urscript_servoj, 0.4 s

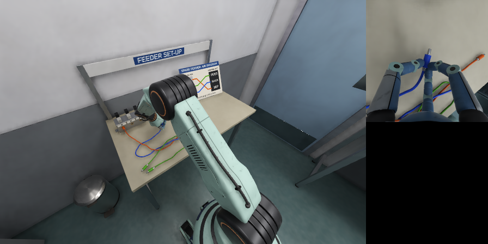R joints -5 41 86 137 -43 -2, 601 -64 55, 20 -44 -88, -80 -59 11, 7, tips 0 -15 145, 4 8 143, -7 8 143. Torso joints 279. Base. Camera 38 163 682, 57 -41 -71, -58 -81 0
servoj([-0.0795, 0.7157, 1.5095, 2.3944, -0.7433, -0.0357])
rq_move(242)
set_thumb([0.000, -0.015, 0.145])
set_index([0.004, 0.008, 0.143])
set_middle([-0.007, 0.008, 0.143])
set_torso([0.279])
set_base([0.000, 0.000, 0.0000])

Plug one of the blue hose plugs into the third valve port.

servoj([-0.1205, 0.7255, 1.4934, 2.3753, -0.6335, -0.2460])
rq_move(243)
set_thumb([0.000, 0.005, 0.134])
set_index([-0.013, -0.008, 0.127])
set_middle([0.012, -0.007, 0.128])
set_base([0.000, 0.000, -0.0001])
